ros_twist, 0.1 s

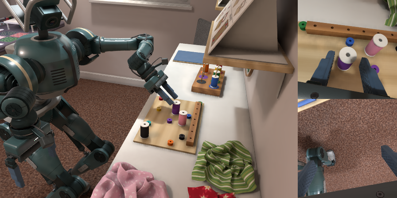R 336 -423 59, 0 0 -100, 0 -100 0, 110. L 574 68 74, 77 -3 -64, -4 -100 0, 43. Base. Camera 793 -769 571, -31 81 -50, 93 37 3

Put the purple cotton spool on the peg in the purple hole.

right_twist: {linear: {x: 0.000, y: 0.000, z: 0.000}, angular: {x: 0.00, y: 0.00, z: 0.00}}
right_gripper: {position: 0.110}
left_twist: {linear: {x: 0.046, y: -0.007, z: -0.034}, angular: {x: 0.00, y: 0.00, z: 0.00}}
left_gripper: {position: 0.043}
cmd_vel: {linear: {x: 0.000, y: 0.000}, angular: {z: 0.00}}
